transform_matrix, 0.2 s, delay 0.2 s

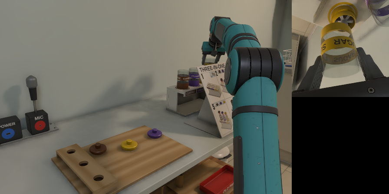R 502 -884 1059, 30 -47 -83, 85 53 0, 57. Camera 114 316 1249, 52 -79 -31, -83 -56 2
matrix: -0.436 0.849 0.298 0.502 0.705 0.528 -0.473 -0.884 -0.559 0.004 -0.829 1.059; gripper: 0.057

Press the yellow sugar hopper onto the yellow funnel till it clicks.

matrix: -0.437 0.849 0.298 0.525 0.705 0.529 -0.472 -0.882 -0.559 0.004 -0.829 1.040; gripper: 0.047
